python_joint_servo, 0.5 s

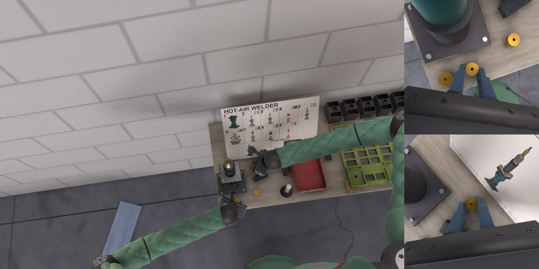R joints 63 40 -111 104 38 -40 41, 644 -89 18, 28 32 -91, 75 -67 0, 23. L joints 44 42 -97 117 20 -57 50, 508 49 18, 32 -29 -90, -67 -74 0, 23. Torso joints 891. Camera 209 124 1621, 39 -2 -92, -32 -94 -11
right.servo_j([1.105, 0.698, -1.940, 1.820, 0.660, -0.696, 0.720])
right.gripper.move(0.023)
left.servo_j([0.760, 0.735, -1.693, 2.036, 0.349, -0.989, 0.881])
left.gripper.move(0.023)
torso.move(0.891)

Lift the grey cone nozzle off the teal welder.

right.servo_j([1.105, 0.697, -1.938, 1.821, 0.662, -0.700, 0.723])
right.gripper.move(0.034)
left.servo_j([0.762, 0.736, -1.693, 2.039, 0.352, -0.990, 0.880])
left.gripper.move(0.034)
